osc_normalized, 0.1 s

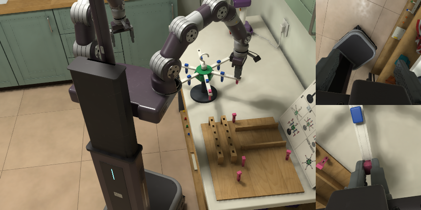R 431 -413 192, 1 2 -100, 100 -5 1, 13. L 413 219 273, 0 0 -100, 64 -77 0, 94. Base. Camera -1031 -707 1363, 65 34 -68, 40 -91 -7

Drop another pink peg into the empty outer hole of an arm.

[-0.001, 0.000, -0.013, 0.000, 0.000, 0.000, 1.00, 0.000, 0.000, 0.000, 0.000, 0.000, 0.000, -1.00, 0.000, 0.000, 0.000]
